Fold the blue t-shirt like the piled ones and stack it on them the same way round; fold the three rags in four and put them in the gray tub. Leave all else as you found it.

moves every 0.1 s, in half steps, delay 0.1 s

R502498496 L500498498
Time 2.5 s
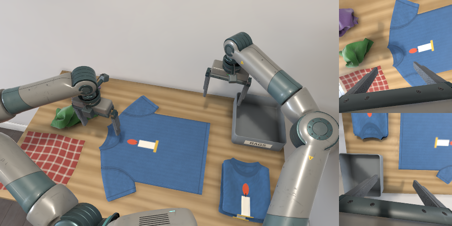C554 R559700412500600500405500531128e602646339 L441713384500600500595500470128e363659352

R500496496 L502494498
R500488498e496492504 L502486498e502488502
R500474498e496480504 L502474498e502476502
R500460498e496464504 L500460496e502462502
R500448496e496454504 L500450496e502452502
R502438496e494446504 L500438496e504444502
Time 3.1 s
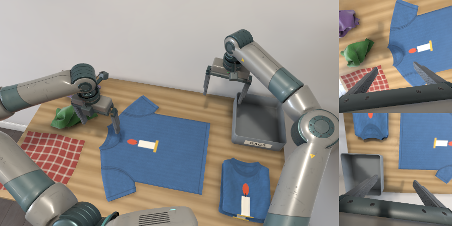C554 R559697412500600500405500531128e602643339 L441709384500600500595500470128e363656352

R502432496e494444504 L502432498e504442502
R502436498e494446504 L502436498e504442504
R500438498e496446504 L502438498e504442504
R500442498e496446504 L500440496e502442502
R500442496e496446504 L500440496e502442502
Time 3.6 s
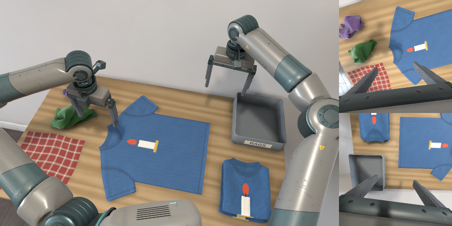C554 R559684412500600500405500530128e602631339 L441697384500600500595500470128e363644352

R502442496e496446504 L500442496e502444502
R502442496e496448504 L502442498e502444502
R502442498e496448504 L502442498e504446504
R502442498e496448504 L502442498e504444504
R500440498e496446504 L500440498e502444502
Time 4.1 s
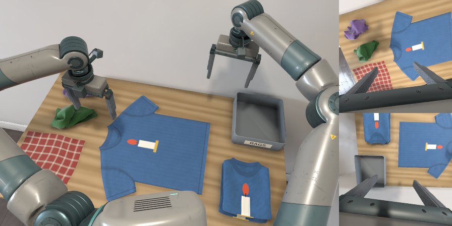C554 R559672412500600500405500531128e602619339 L441685384500600500595500470128e363632352

R500442496e496446504 L500442496e502442502
R500440496e496446504 L500440496e502442502
R502440496e496446504 L502440496e504442502
R502442496e496448504 L502440498e504444504
R502446496e496448504 L502444498e504446504
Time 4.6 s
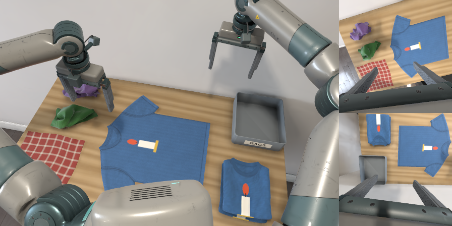C554 R559660412500600500405500531128e602607339 L441673384500600500595500470128e363620352

R502450496e498452504 L502450498e502448504
R502460498e500456504 L502458496e500452502
R500472498e500472504 L500472496e500466502
hold
R500494496
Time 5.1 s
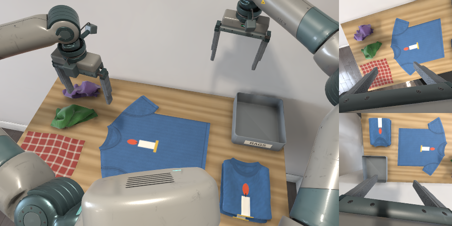C554 R559651412500600500405500531128e602596339 L441663384500600500595500470128e363610352

L502496498
hold
hold
hold
hold
B494502503
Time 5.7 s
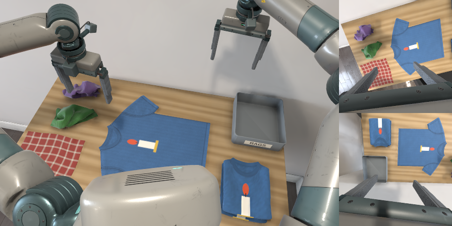C554 R559650412500600500405500531128e602596339 L441663384500600500595500470128e363609352

B481506510
B466511518
B454515525
B447517528
B445517529
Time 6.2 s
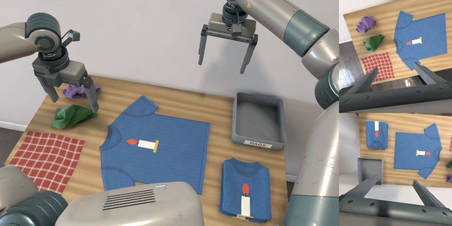C554 R545650405500600500403500526128e591595333 L428663371500600499597500474128e351609335

B450516526
B461512521
B476508514
B491503506
hold
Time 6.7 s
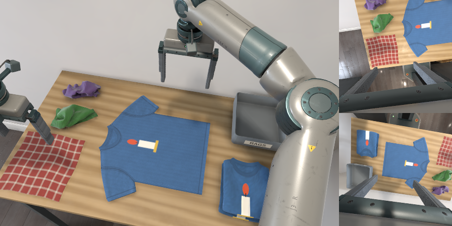C554 R517649386501600500402501518128e570596322 L403663343500600500598500482128e331609303

hold
hold
hold
hold
hold
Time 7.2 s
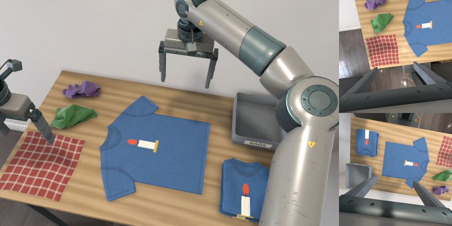C554 R517650388500600500402500518128e570596322 L404663344500600500598500482128e331609302

hold
hold
hold
hold
hold
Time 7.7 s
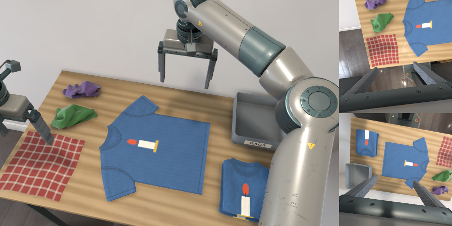C554 R517650388500600500402500518128e570596322 L404663344500600500598500482128e331609302

hold
R511528474500514500493 L526520491500514500493
R520558451500526500486 L551542486500526500486
R527580433500538500500 L569560481500538500500
R531584429500540502492 L573564481500540500478
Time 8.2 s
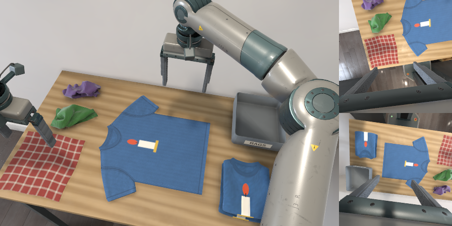C554 R518654385501600500403501524114e574597321 L406666343500600500597500477128e332609304

R527582429500542502500 L571564481500542500500
R523582429500542502493 L567564481500542500471
R521580431500542500500e553524478 L565564481500542498500e546502552
R523580435498542500493e547524480 L563562481500542498493
R523578437498540500500e543522480 L561560481500540498500
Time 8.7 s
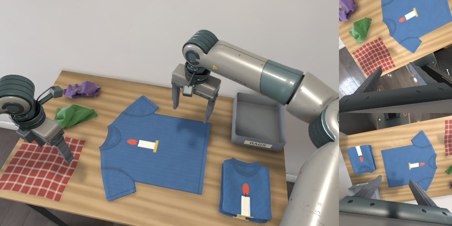C554 R523672371500600501414500551099e589603315 L421680340499600500586500449099e340609315

R523576439498540502492 L559560481502540500492
R523574443500540500500 L555560480502540500500
R521572445500542500493 L553560482500542500493
R518572449500542500500 L551558482500542498500
R516570451500542502493 L547558484500542498493
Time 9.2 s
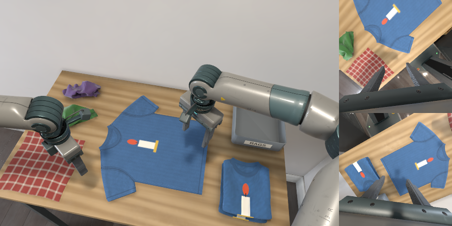C554 R528688359500600500433500574077e597607311 L433693337499600500567500426077e350611326

R516568455500542500500 L545556484500542498500
R514566457500540500495 L541556486500540500495
R514564459500538500500e516526495 L539554486500540500500
R512564460500536500495e516526495 L537554486500536500495
R512562462500536500500e516526495 L535554486500536498500
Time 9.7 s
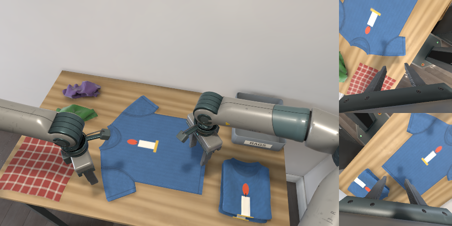C554 R531703350500600500458500591065e603613309 L442705334500600500542500409065e360617336

R510560462500536500495 L533554483500534498495
R512558464500536500500 L531552485502536498500e541528528
R510558466500534500495 L529552485502534500495
R509556468500534502500 L529550485502536500500
R509556470500534502495 L525550485500534500495
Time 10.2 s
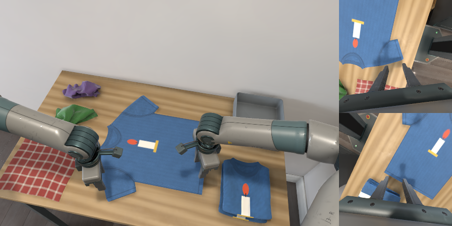C554 R534716343501600500483500598050e606619308 L449716332500600500518500402050e369623342

R509552472500536500500 L525548487500534500500
R507552474500534500495 L521548487500534500495
R505550476500534500500 L519548487500536500500
R505546480500532500500 L515546487500534498500
R503532486500524500500 L510530490500524498500
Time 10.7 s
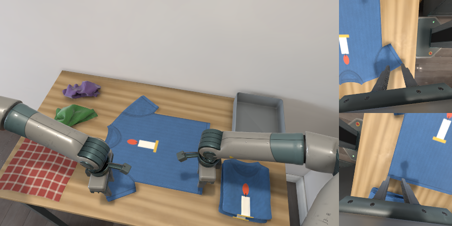C554 R536727337500600500508500600040e608627308 L454727330499600500492500400040e377630347

hold
hold
L500500498
hold
hold
hold
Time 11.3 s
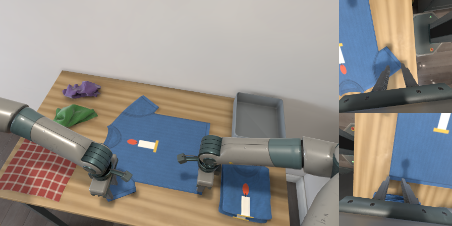C554 R536731336500600500518500598040e609630308 L455731329500600500482500402040e378633348

hold
R500496498 L500498496
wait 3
R498508498e494498506 L498506498
R498516498e492506508 L496516500
R498524500 L496524500
